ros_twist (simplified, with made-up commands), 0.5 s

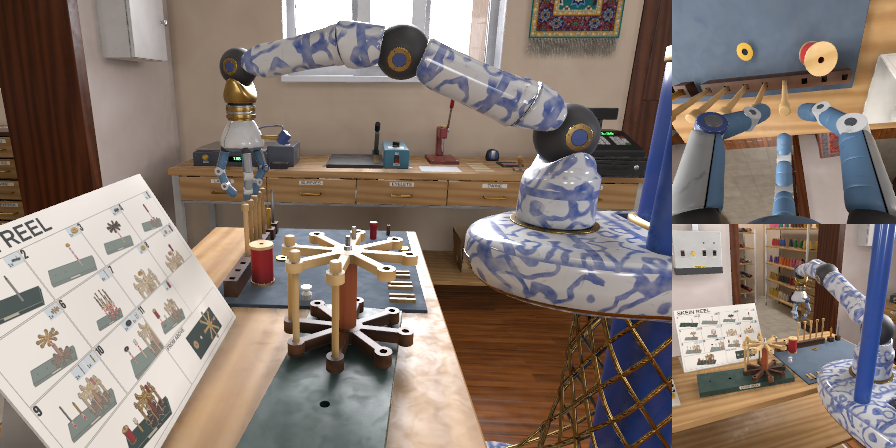R 686 -59 192, 0 0 -100, 57 82 0, 35, tips 0 -25 146, 22 13 147, -22 13 147. Base. Camera 419 904 405, 7 -96 -28, -100 -7 0

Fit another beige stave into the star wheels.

twist: {linear: {x: 0.002, y: 0.001, z: -0.031}, angular: {x: 0.00, y: 0.00, z: 0.00}}
gripper: {position: 0.026}
thumb: {thumb_x: 0.000, thumb_y: 0.008, thumb_z: 0.002}
index: {index_x: -0.009, index_y: -0.007, index_z: 0.000}
middle: {middle_x: 0.010, middle_y: -0.006, middle_z: 0.000}
cmd_vel: {linear: {x: 0.000, y: 0.000}, angular: {z: 0.000}}
